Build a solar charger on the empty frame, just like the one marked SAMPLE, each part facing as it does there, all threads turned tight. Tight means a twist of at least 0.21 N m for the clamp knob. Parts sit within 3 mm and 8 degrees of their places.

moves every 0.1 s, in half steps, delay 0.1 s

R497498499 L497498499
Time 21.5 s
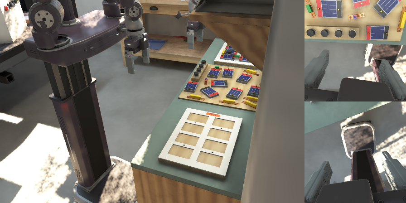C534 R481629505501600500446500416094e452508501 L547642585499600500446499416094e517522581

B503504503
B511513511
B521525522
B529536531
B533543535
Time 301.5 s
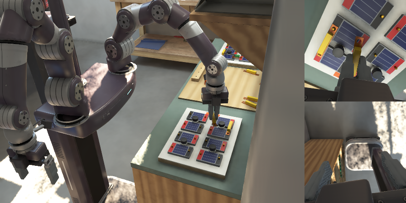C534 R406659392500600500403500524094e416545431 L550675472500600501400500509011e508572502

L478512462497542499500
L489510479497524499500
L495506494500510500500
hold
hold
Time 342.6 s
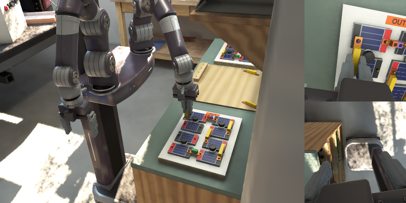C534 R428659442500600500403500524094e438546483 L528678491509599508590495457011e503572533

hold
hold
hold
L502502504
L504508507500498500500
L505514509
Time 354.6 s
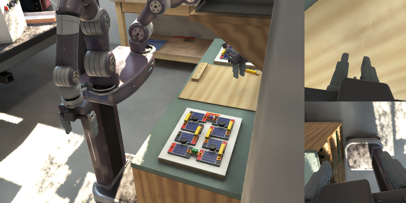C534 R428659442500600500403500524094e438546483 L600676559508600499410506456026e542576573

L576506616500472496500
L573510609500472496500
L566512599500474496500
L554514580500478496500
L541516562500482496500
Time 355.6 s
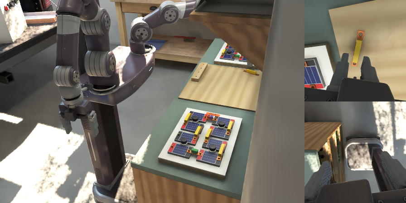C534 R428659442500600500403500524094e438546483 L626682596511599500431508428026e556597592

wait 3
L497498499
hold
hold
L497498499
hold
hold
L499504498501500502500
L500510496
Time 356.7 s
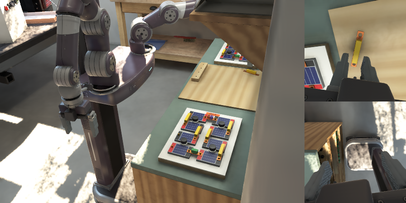C534 R428659442500600500403500524094e438546483 L626682596511599500431508428026e556597592

L502520495501500502500
L503524496
L500532500501500502500
L498532501
L498526501
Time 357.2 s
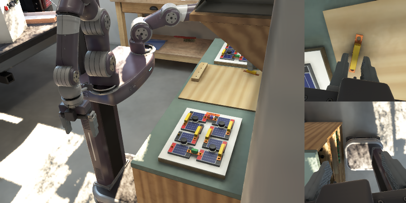C534 R428659442500600500403500524094e438546483 L626688595509600501431507428026e558603591

L498516501500500500474
L498506501
hold
hold
hold
hold
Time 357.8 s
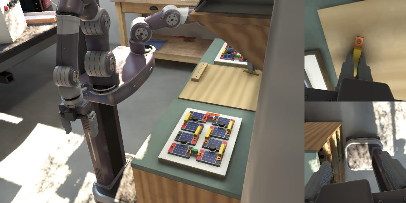C534 R428659442500600500403500524094e438546483 L626692595509600501431507428011e558607591

L498486501
L497468499501500497500
L495442494
L485426483501504497500
L458432452501508502500
L429454417501514506500
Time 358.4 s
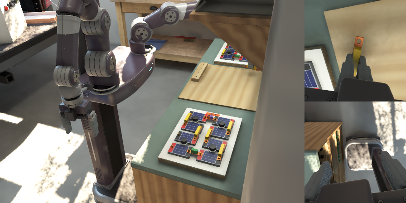C534 R428659443500600500403500524094e438546483 L625683594511599502431509428011e556597590

L415472397501518506500
L412482392500520504500
L409488391500522504500
L409492391498524505500
L410494393498526505500
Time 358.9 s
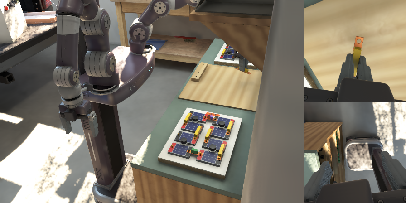C534 R428659442500600500403500524094e438546483 L605675570509600502420508440011e544578577

L412494392498528505500
L409496391499528503500
L409496391499530503500
L410498393497532504500
L412498392498532505500
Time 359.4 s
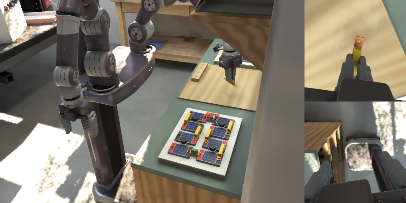C534 R428659442500600500403500524094e438546483 L582674542507600500408506461011e532569563

L412500392498532505500
L410500393497532504500
L410500393497532504500
L410500393497532504500
L412500392497530504500
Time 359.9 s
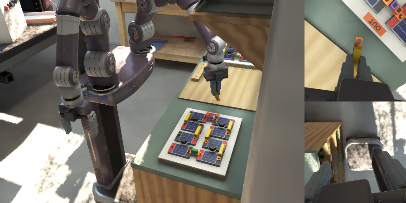C534 R428659442500600500403500524094e438546483 L560674515504600498401504489011e521568549

L412502392496530502500
L410502393496530502500
L410502393496530502500
L412504392497528504500
L413506394497526504500
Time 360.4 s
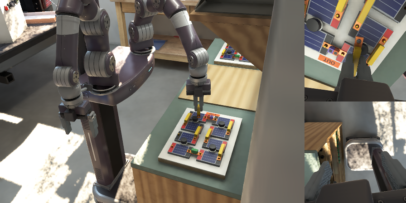C534 R428659442500600500403500524094e438546483 L537675487502600497401503515011e510572535

L416506399496524502500
L424506408496522502500
L437508424496520502500
L451510442496516502500
L468512463496512502500
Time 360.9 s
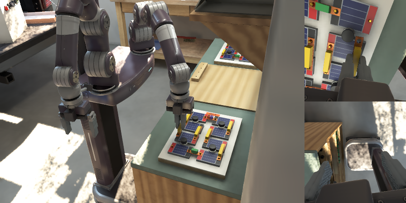C534 R428659442500600500403500524094e438546483 L517677463500600496407501535011e500582522

L480510479496508502500
L491506491
hold
hold
hold
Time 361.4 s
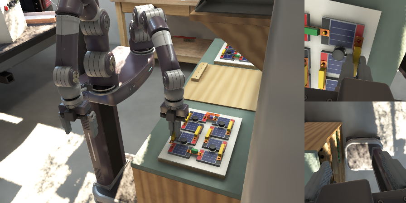C534 R428659442500600500403500524094e438546483 L512679457499600494409501541011e498586519

hold
hold
L500498504
hold
L500498504
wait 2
L501510502
L502520504
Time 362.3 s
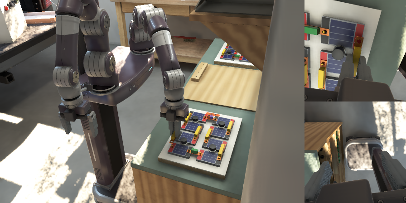C534 R428659442500600500403500524094e438546483 L512679458499600494409501541011e498586519

L502524504
L501522502499500498500
L499518503
L499514503
L499508503
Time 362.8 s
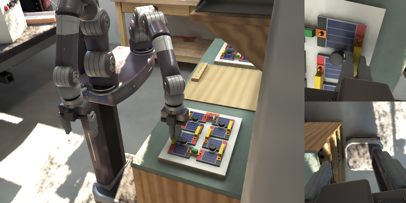C534 R428659442500600500403500524094e438546483 L512685458499600495409502541011e498590517

L501506502
hold
hold
hold
L501500502500500500510
L501498502499500498507
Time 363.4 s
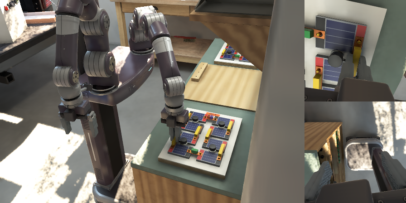C534 R428659442500600500403500524094e438546483 L512686458499600494409502541011e498590517

L501488502
L499474503
L497452508502500499500
L496434515503500501540
L492414529503500501540
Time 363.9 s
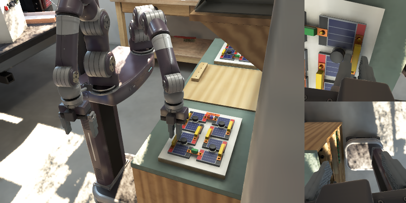C534 R428659442500600500403500524094e438546483 L512682458500600495409502541018e498587519

L489406544503500501530
L483406560504500500500
L481414570
L482424574506500499500
L482434572
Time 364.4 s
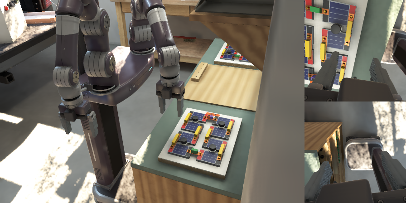C534 R428659442500600500403500524094e438546483 L509659470500600496409502541060e495568531

L484448562
L488462551505500502500
L491476536
L496484522504500500500
L497492513
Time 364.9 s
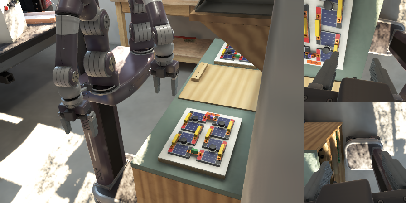C534 R428659442500600500403500524094e438546483 L506647484500600499409501541060e491556543

hold
hold
hold
hold
hold
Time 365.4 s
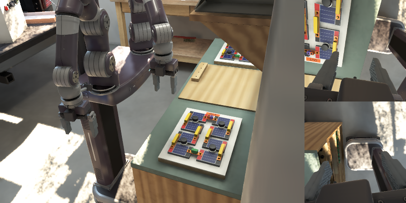C534 R428659442500600500403500524094e438546483 L506646485501600500409501541060e491556544

hold
hold
hold
hold
hold
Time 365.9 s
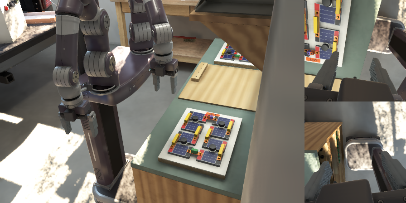C534 R428659442500600500403500524094e438546483 L506646485501600500409501541060e491556544

done
